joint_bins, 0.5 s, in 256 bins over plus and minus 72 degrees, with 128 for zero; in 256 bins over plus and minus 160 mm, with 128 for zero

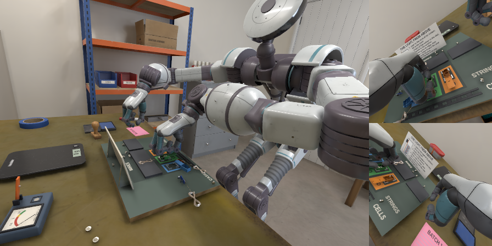R joints 98 67 -66 124 -119 62 -147, 679 -234 72, 0 0 -100, 91 42 0, 3, tips 24 41 133, 27 75 136, 9 54 93. L joints 114 35 -94 128 35 -94 98, 635 -2 30, 7 0 -100, -99 -7 -7, 4, tips 24 -41 133, 26 -75 136, 9 -55 92. Torso joints 289. Base. Camera 918 526 357, -53 -79 -31, -84 53 9

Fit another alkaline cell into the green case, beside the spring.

128 128 128 128 128 128 128 6 128 128 128 128 128 128 128 128 128 132 130 128 127 131 138 117 8 128 128 128 128 128 128 128 128 128 128 128 128 128
